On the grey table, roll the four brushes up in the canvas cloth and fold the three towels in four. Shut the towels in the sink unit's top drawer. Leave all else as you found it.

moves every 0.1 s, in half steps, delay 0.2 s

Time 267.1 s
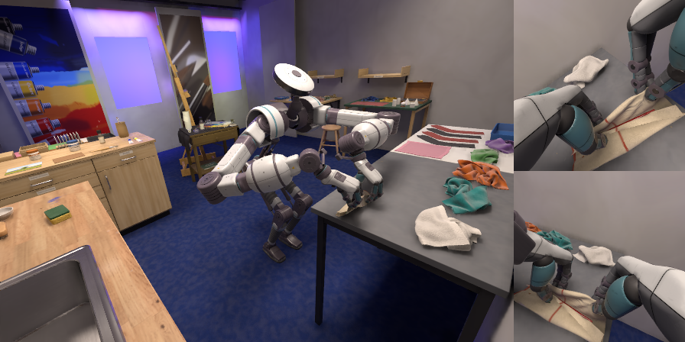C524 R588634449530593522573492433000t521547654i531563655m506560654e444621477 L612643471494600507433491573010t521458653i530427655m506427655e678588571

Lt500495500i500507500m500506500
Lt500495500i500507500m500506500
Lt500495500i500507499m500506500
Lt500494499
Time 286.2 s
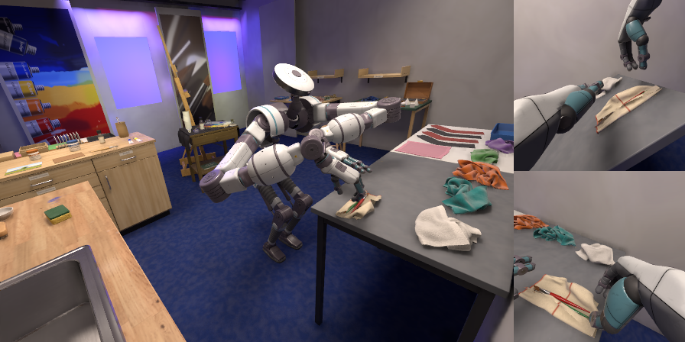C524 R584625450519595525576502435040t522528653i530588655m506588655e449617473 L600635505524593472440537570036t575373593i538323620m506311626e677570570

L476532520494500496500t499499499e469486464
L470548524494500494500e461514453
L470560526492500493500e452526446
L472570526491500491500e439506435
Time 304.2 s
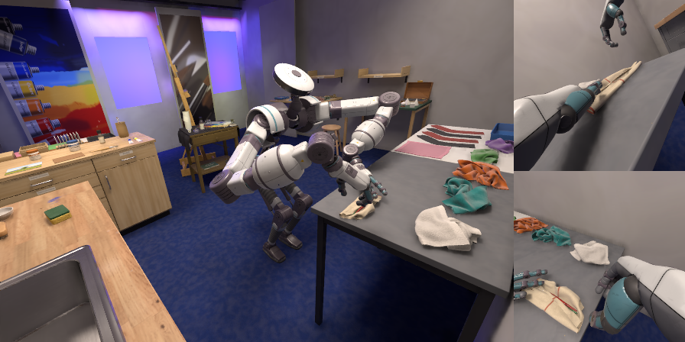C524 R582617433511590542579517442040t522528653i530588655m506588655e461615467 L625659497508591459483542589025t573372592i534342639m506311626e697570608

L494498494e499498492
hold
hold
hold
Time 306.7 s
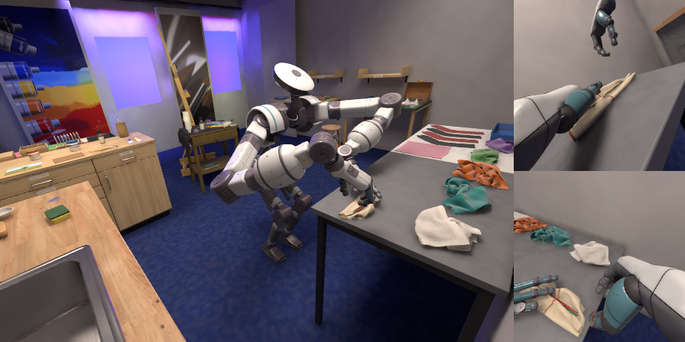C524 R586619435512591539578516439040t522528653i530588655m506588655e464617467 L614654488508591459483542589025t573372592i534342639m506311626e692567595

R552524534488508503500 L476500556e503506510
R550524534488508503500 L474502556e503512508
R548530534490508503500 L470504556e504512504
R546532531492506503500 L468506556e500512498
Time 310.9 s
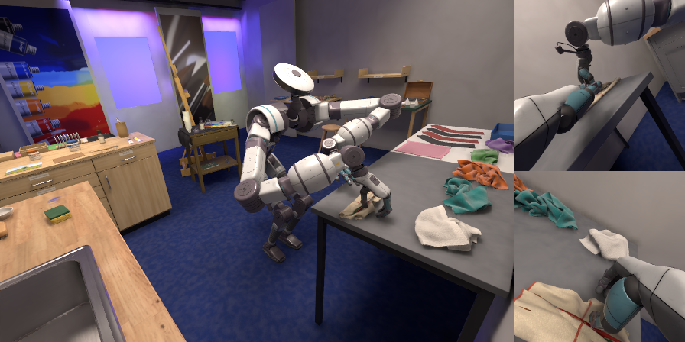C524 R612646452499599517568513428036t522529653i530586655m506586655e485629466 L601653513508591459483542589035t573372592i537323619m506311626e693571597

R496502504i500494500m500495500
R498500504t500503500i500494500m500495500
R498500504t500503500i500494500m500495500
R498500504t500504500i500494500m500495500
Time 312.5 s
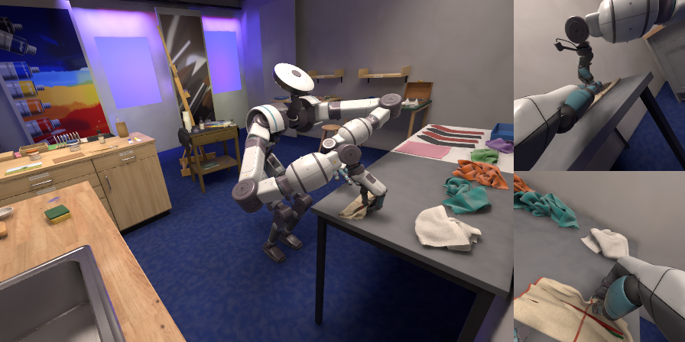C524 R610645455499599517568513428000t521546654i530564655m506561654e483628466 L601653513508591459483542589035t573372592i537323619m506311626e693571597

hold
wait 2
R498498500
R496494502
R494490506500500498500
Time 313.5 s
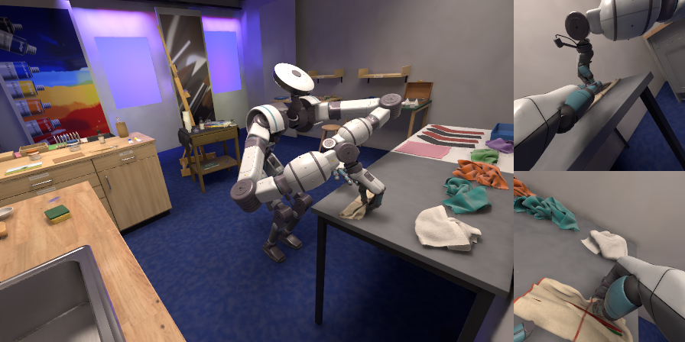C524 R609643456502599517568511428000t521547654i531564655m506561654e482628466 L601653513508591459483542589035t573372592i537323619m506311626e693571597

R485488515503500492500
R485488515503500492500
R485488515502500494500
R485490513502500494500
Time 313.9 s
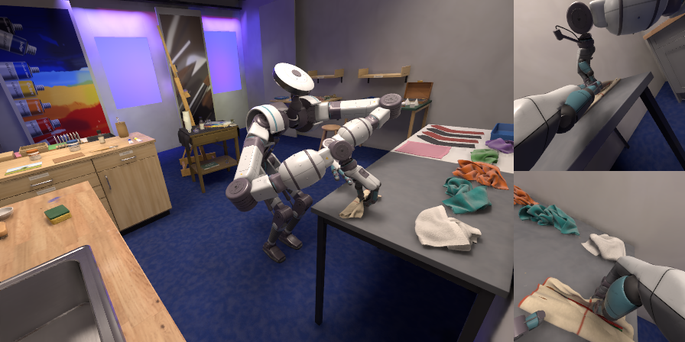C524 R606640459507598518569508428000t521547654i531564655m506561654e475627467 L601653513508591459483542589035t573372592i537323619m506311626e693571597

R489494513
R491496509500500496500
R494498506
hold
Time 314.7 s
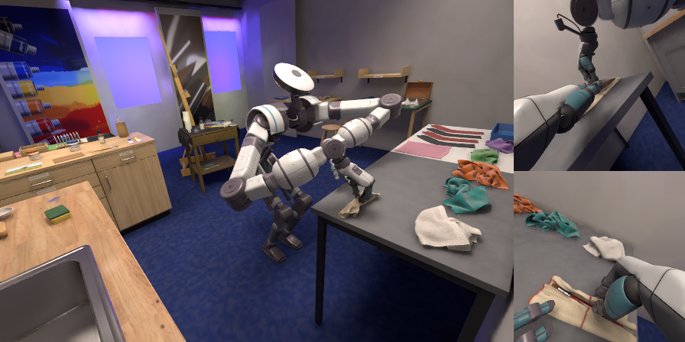C524 R603638462511598518569506427000t521547654i531563655m506561654e471627468 L601653513508591459483542589035t573372592i537323619m506311626e693571597

R500500500498500498500 L502500500
R502500498496502498500
R502500496494502496500 L506500502
R504498496490502493500 L506500502
R504498494487502491500 L506502502
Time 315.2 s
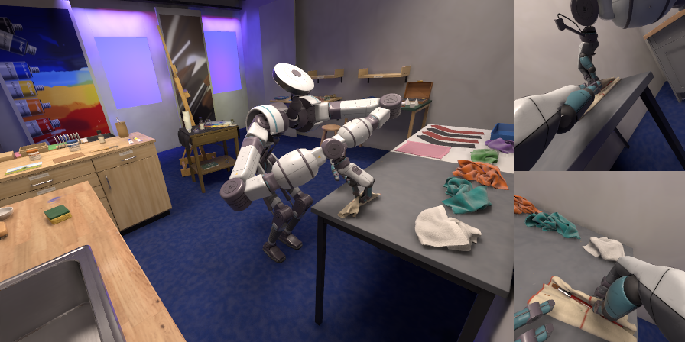C524 R603638462512598517568504427000t521547654i531563655m506561654e471627469 L601653513508591459483542589035t573372592i537323619m506311626e693571597

R506498494487504491500 L502500500
R504500496490502493500
hold
hold
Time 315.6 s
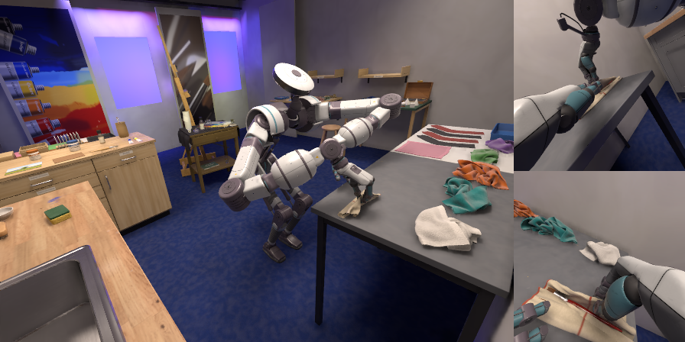C524 R605638461518598509567495426000t521547654i531563655m506561654e469628470 L602653513508591459483542589035t573372592i537323619m506311626e693571599

hold
Rt502516495i499489496m500498499
Rt501498499i499507501m499514502
Rt500476500i499525502m499529502
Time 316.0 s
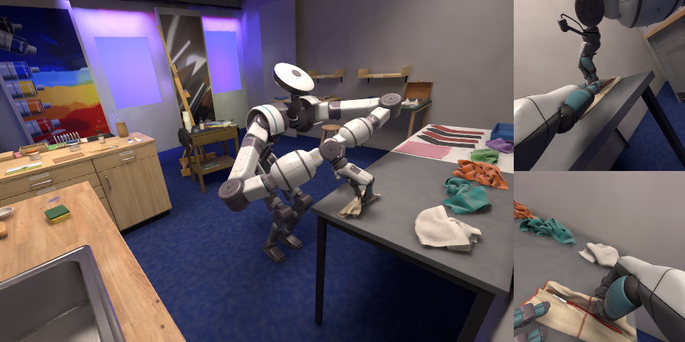C524 R605638460519598507567492426000t521547654i531563655m506561654e468628470 L602653513508591459483542589035t573372592i537323619m506311626e693571598

Rt501468500i499535500m500533501
Rt500473500i499525499m501521499
Ri500515498m500514499
hold
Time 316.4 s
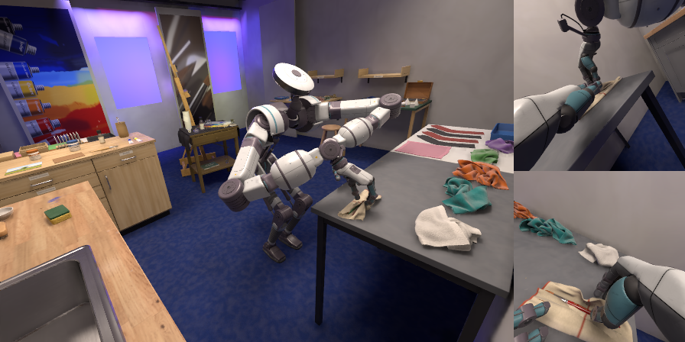C524 R605638460519598507567492426048t521523654i530591656m506591656e468628470 L602653513508591459483542589035t573372592i537323619m506311626e693571598

hold
hold
hold
hold
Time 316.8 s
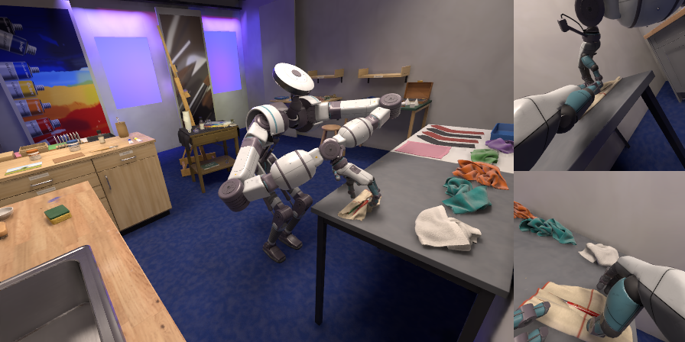C524 R605638460519598507567492426065t521515653i530601655m505601655e468628470 L602653513508591459483542589035t573372592i537323619m506311626e693571598

hold
R500498498502500502500
R502494496508498507500
R504490494511498511500
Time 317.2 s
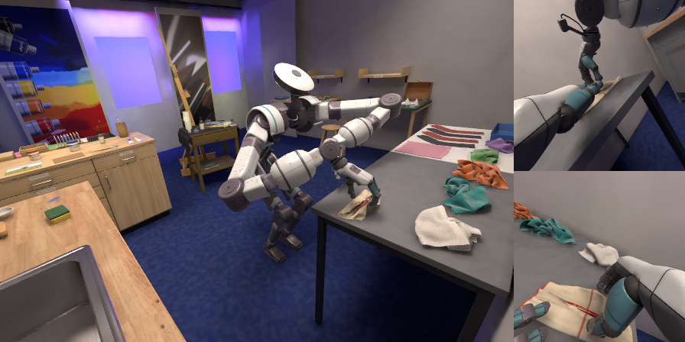C524 R605638460519598507567492426066t521515653i530601655m505601655e468628470 L602653513508591459483542589035t573372592i537323619m506311626e693571598

R505488492513498513500
R505488492511496513500
R505488492511496511500
R505488492511496511500
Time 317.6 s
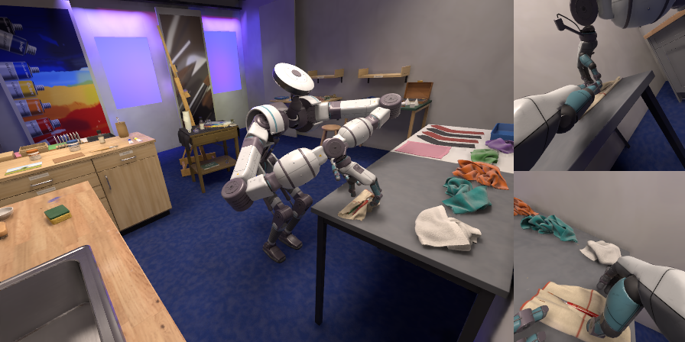C524 R605636460513598514568502427066t521515653i530601655m505601655e473627468 L602653513508591459483542589035t573372592i537323619m506311626e693571598

R505488492513498511500
R505488492513498513500
R505488492511496513500
R505490492513496513500
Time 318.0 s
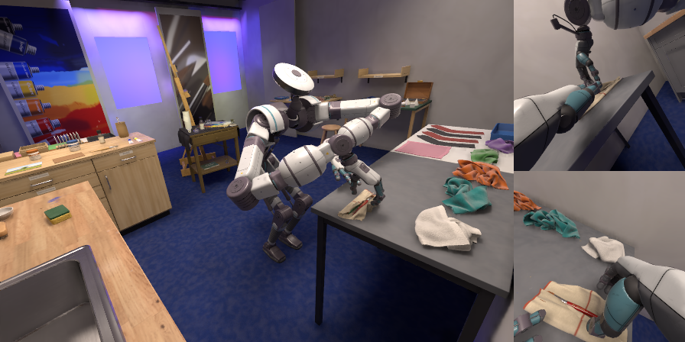C524 R606634458504597523569514429066t521515653i530601655m505601655e479625465 L602653513508591459483542589035t573372592i537323619m506311626e693571598

R505494492515496515500
R507496492515496515500
R509498493515496517500
R509498493515496517500
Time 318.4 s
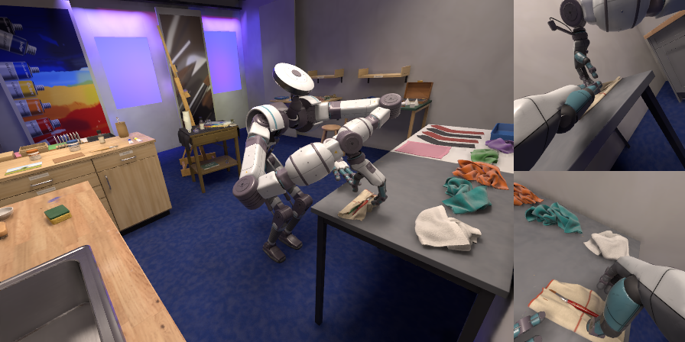C524 R606631457494594532569527433066t521515653i530601655m505601655e487622463 L602653513508591459483542589035t573372592i537323619m506311626e693571598

R507498490515496517500e537476489
R507498492515496517500e529462484
R507496492517496517500e525454484
R509496493517496515500e525454486
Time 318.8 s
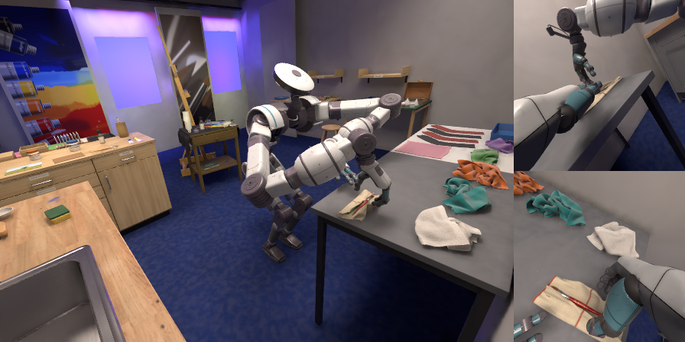C524 R607631456480588543566545440066t521515653i530601655m505601655e497617460 L602653513508591459483542589035t573372592i537323619m506311626e693571598

R507498490515496515500e525454488
R507500490515496517500e529454488
R507498492515496517500e529456490
R509498493515496515500e531458492
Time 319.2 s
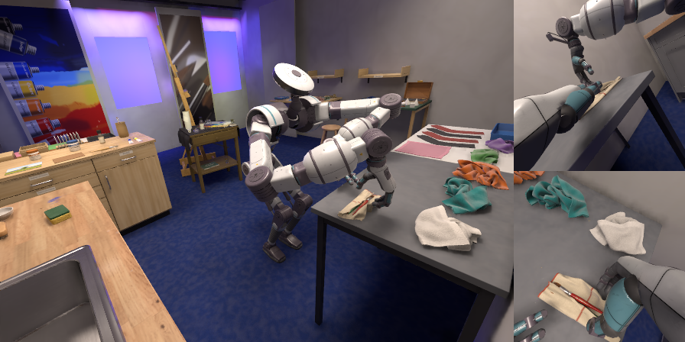C524 R608630455469579553562559448066t521515653i530601655m505601655e502608458 L602653513508591459483542589035t573372592i537323619m506311626e693571598

R507500492515496515500e531456492
R504500494513498513500e527464494
R502500496
L500500500
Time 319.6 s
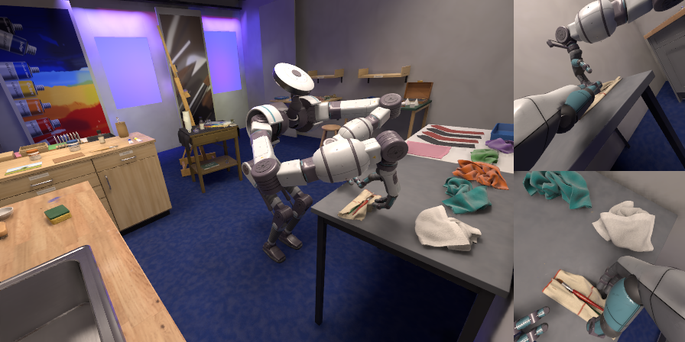C524 R609629454460570559556570456066t521515653i530601655m505601655e507601456 L602653513508591459483542589035t573372592i537323619m506311626e693571598

hold
hold
R494496496498500496500 L500500496
R489492489497500492500e472482496 L499500488
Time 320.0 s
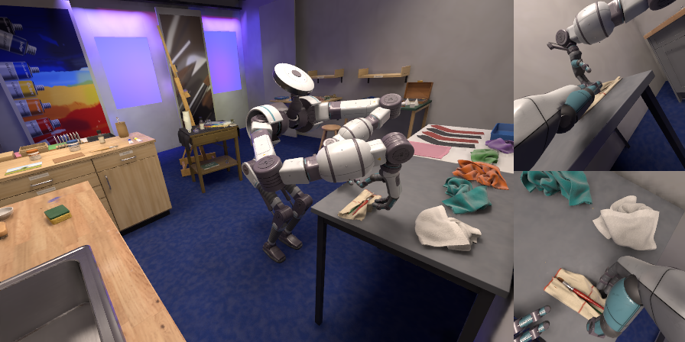C524 R609629453457567561554573458066t521515653i530601655m505601655e509599456 L602653513508591459483542589035t573372592i537323619m506311626e693571598

R477486482493500485500e450470494 L497500480
R468480476491502479500e432478497 L498498474
R458478469490502471500 L498498468
R454474465488502467500 L497498462e493492479
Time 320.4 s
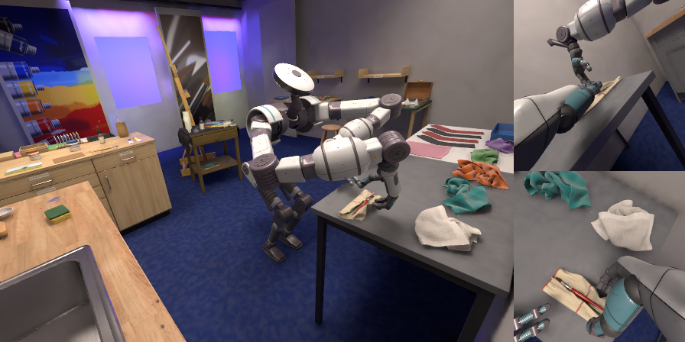C524 R607627451461570559558569456066t521515653i530601655m505601655e503596455 L602653511508591459483542589035t573372592i537323619m506311626e693571597

R451472462488502467500 L497500460e492494477
R451474462488502467500 L497498460e490496477
R456478467490502471500e416514518 L498498466498500500500e491498481
R464480473492502475500 L498498470e495496486
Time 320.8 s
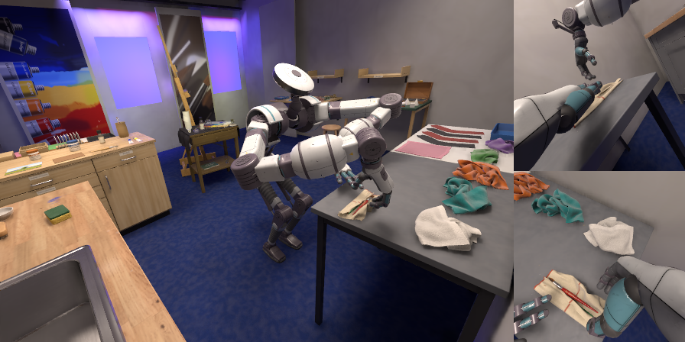C524 R599623444478582553570551451066t521515653i530601655m505601655e485595457 L602653504508591459483542589035t573372592i537323619m506311626e691570593

R473486480493502481500 L498500478e495500488
R483490487495502488500 L499500484e497500492
R492498493498500494500 L500500494e500500498
R498498498 Le500500500
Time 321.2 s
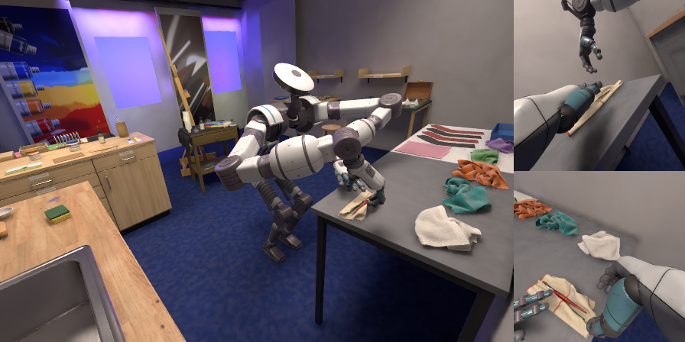C524 R592619438494588548578534447066t521515653i530601655m505601655e470597460 L601653497508591459483542589035t573372592i537323619m506311626e689569589

hold
hold
Li499502503
Li498502503
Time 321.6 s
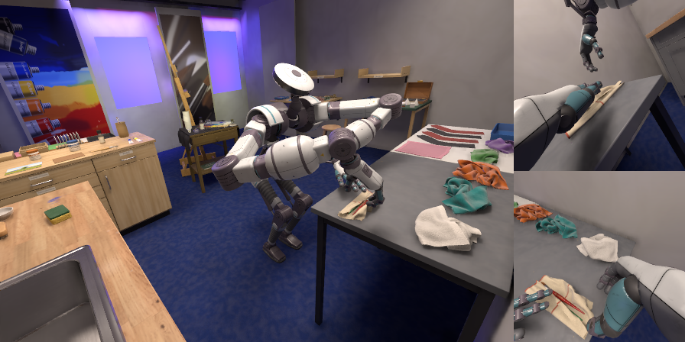C524 R591618437497588547579531447066t521515653i530601655m505601655e468597461 L601653496508591458483542589035t573372592i537323619m506311626e689569589

Li498502503
Li499503504
Li499504505
Li499506506
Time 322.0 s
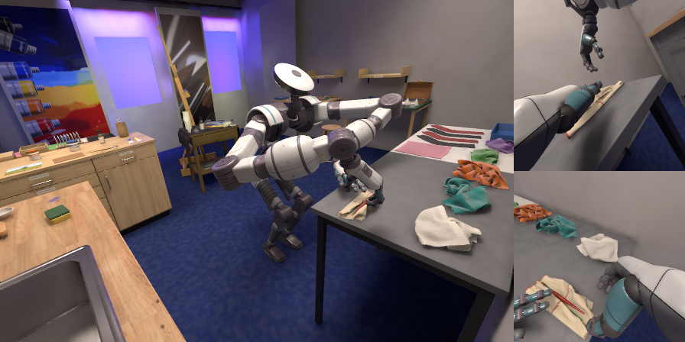C524 R591618437497588547579531447066t521515653i530601655m505601655e468597461 L601653496508591458483542589034t573372592i536325622m506311626e689569589

Li499507507
Li499506506
Li499506505
Li499507506
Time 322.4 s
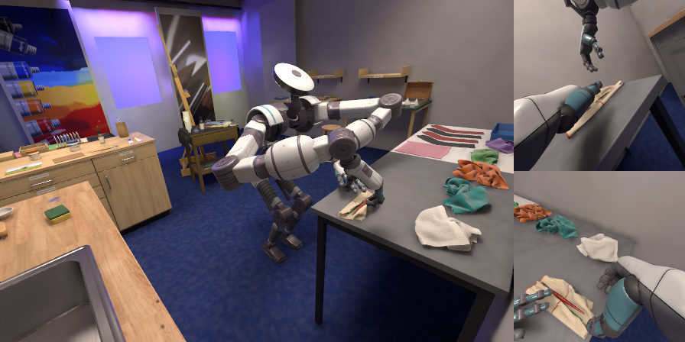C524 R591618437497588547579531447066t521515653i530601655m505601655e468597461 L601653496508591458483542589030t573372592i535332630m506311626e689569589

Li500507505
Li500505504
hold
L496500496
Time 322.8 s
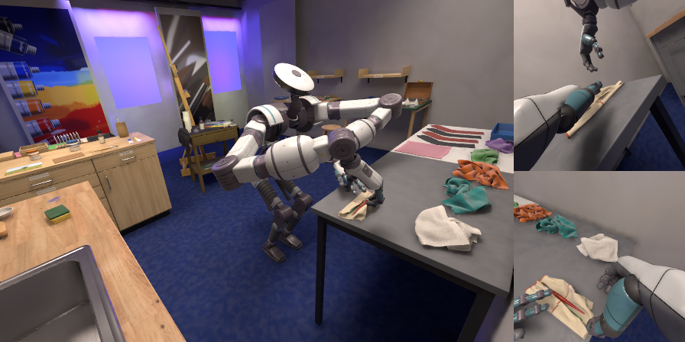C524 R591618437497588547579531447066t521515653i530601655m505601655e468597461 L601653496508591458483542589026t573372592i534342638m506311626e689569589

L490500493
L485502489
L479502484e486502473
L475504480e482502467
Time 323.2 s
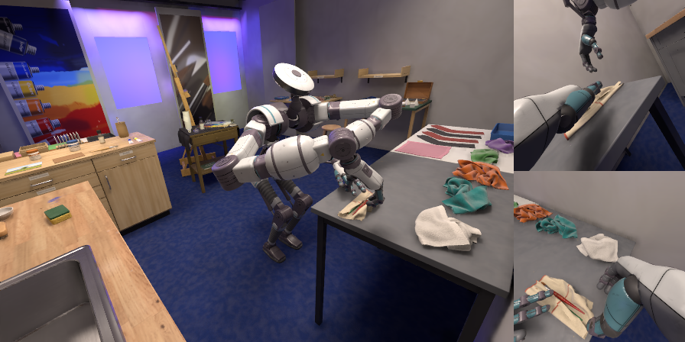C524 R591618437497588547579531447066t521515653i530601655m505601655e468597461 L600653495508591458483542589025t573372592i534342639m506311626e688570588

L474508478e479506462
L483516483
L495520488
L503518492
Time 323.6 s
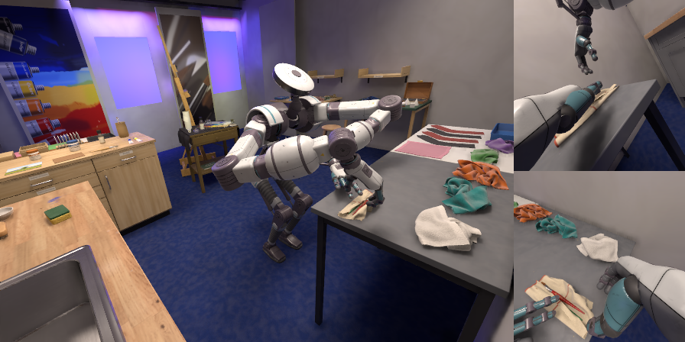C524 R591618437497588547579531447066t521515653i530601655m505601655e468597461 L595655491508591459483542589025t573372592i534342639m506311626e684571580

L502512496
L502506498
hold
hold
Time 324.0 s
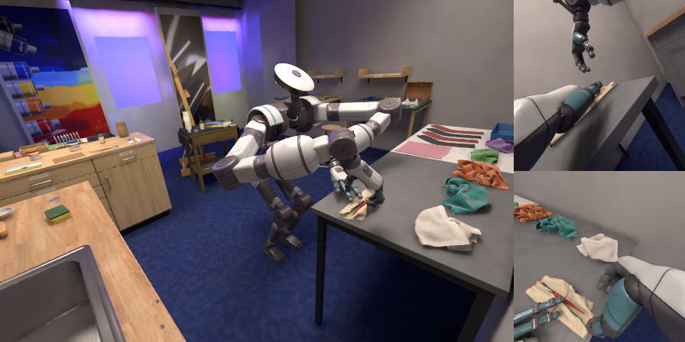C524 R591618437497588547579531447066t521515653i530601655m505601655e468597461 L595657490508591458483542589025t573372592i534342639m506311626e684574579

hold
L502500498
L504500494
L507500492
L507500492e502494502
L504498494e500490500
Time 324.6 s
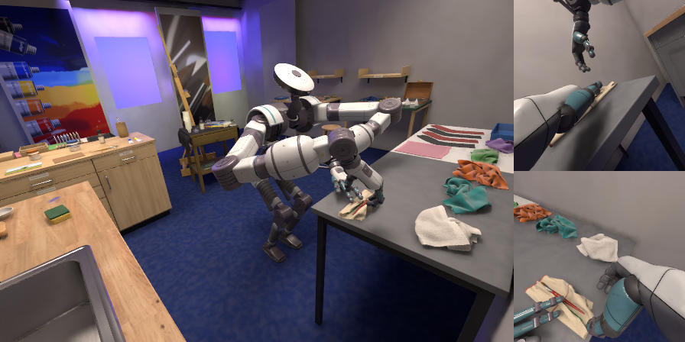C524 R591618437497588547579531447066t521515653i530601655m505601655e468597461 L596657489508591458483542589025t573372592i534342639m506311626e684574580

L502496494
L504496496
L504496496
L504494494
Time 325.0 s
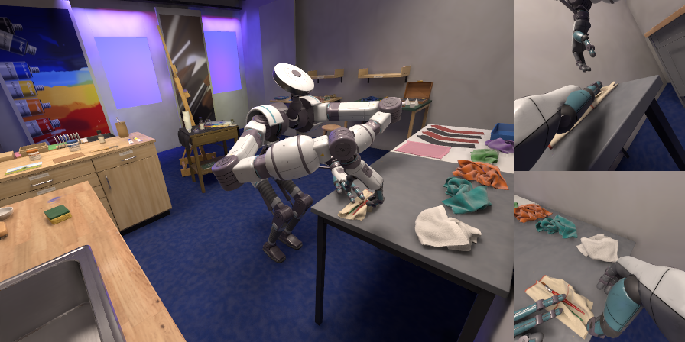C524 R591618437497588547579531447066t521515653i530601655m505601655e468597461 L597657488508591458483542589025t573372592i534342639m506311626e684573580

L504496494
L504500494
L502504496
L502506496
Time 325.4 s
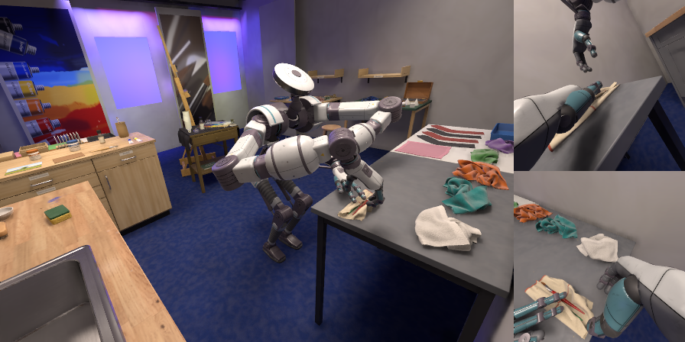C524 R591618437497588547579531447066t521515653i530601655m505601655e468597461 L598656487508591458483542589025t573372592i534342639m506311626e684572580

L502506496
L502504498
hold
hold
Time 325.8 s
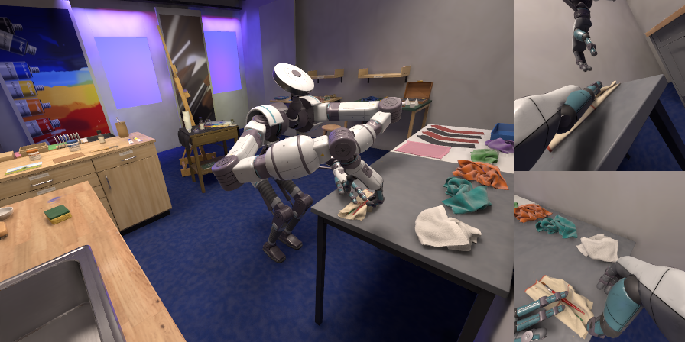C524 R591618437497588547579531447066t521515653i530601655m505601655e468597461 L598657486508591458483542589025t573372592i534342639m506311626e685573580

hold
L502500498
hold
L504502496
L505502492e498496498
L507502490e498494498
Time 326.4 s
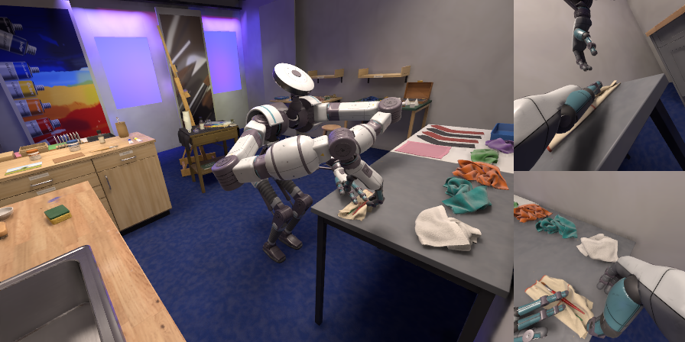C524 R591618437497588547579531447066t521515653i530601655m505601655e468597461 L599657486508591458483542589025t573372592i534342639m506311626e685573581

L509502491
L509502493
L507500492
L504500494
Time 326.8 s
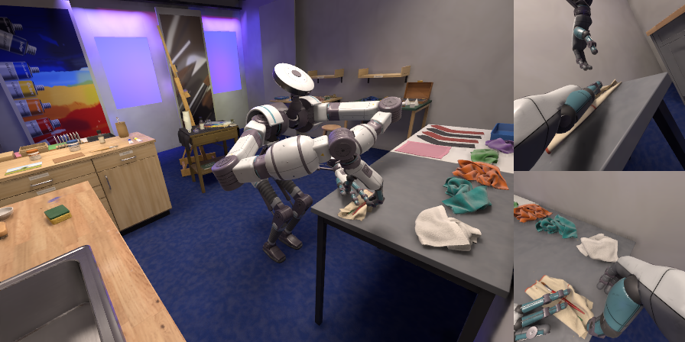C524 R591618437497588547579531447066t521515653i530601655m505601655e468597461 L600658484508591458483542589025t573372592i534342639m506311626e685572581

hold
L502500498
hold
hold
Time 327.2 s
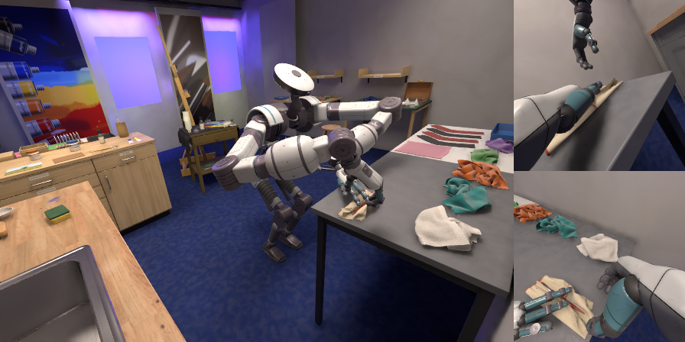C524 R591618437497588547579531447066t521515653i530601655m505601655e468597461 L601658483508591458483542589025t573372592i534342639m506311626e685573581

hold
L496500498
L494502496
L489502491
L485500489e491496483
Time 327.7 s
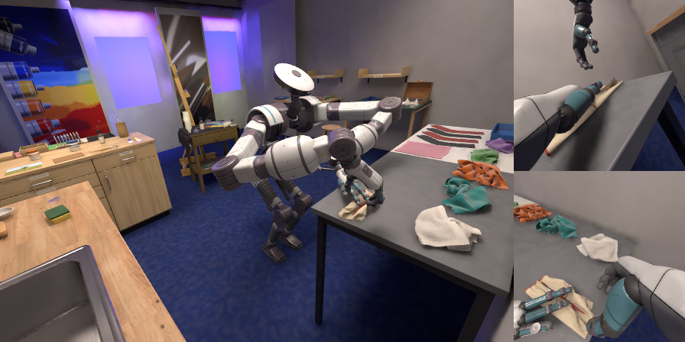C524 R591618437497588547579531447066t521515653i530601655m505601655e468597461 L601658483508591458483542589025t573372592i534342639m506311626e685573581

L481500487e487498479
L477500484e484500475
L475502482e482504473
L477500482e486504477
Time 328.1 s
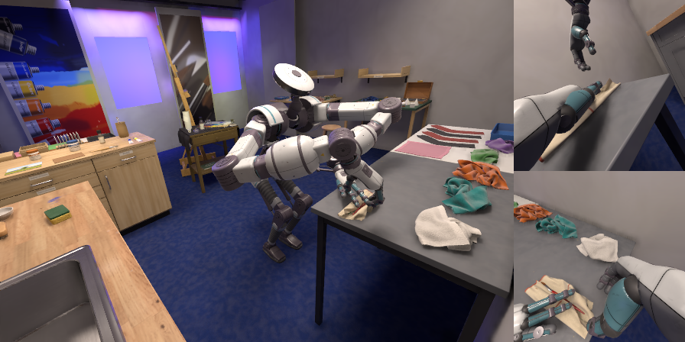C524 R591618437497588547579531447066t521515653i530601655m505601655e468597461 L598658480508591458483542589025t573372592i534342639m506311626e682573576

L477502482e486502477
L477502482
L477502482
L475500482
